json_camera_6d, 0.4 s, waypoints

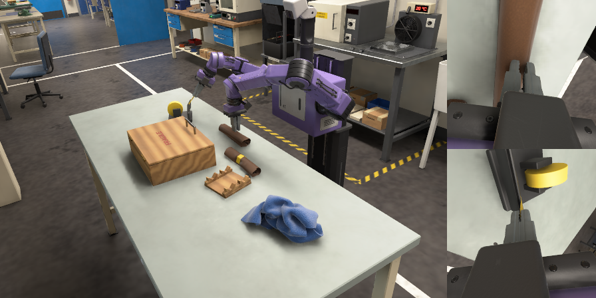R -146 -287 1866, -54 76 36, -83 -44 -33, 1. L 58 -97 1653, 7 87 48, 86 -29 41, 9. Base. Camera 1644, -8 -87 -48
{"right": {"position": [-0.146, -0.287, 1.866], "rotation": [0.091, 0.479, -0.873, -0.835, -0.441, -0.329], "gripper": 0.001}, "left": {"position": [0.058, -0.097, 1.653], "rotation": [-0.500, -0.385, 0.776, 0.863, -0.294, 0.411], "gripper": 0.009}, "base": [0.000, 0.000, 0.000]}

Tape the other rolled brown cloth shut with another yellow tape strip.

{"right": {"position": [-0.146, -0.287, 1.865], "rotation": [0.091, 0.472, -0.877, -0.833, -0.447, -0.327], "gripper": 0.000}, "left": {"position": [0.052, -0.093, 1.652], "rotation": [-0.498, -0.384, 0.777, 0.863, -0.303, 0.404], "gripper": 0.009}, "base": [0.000, 0.000, 0.000]}
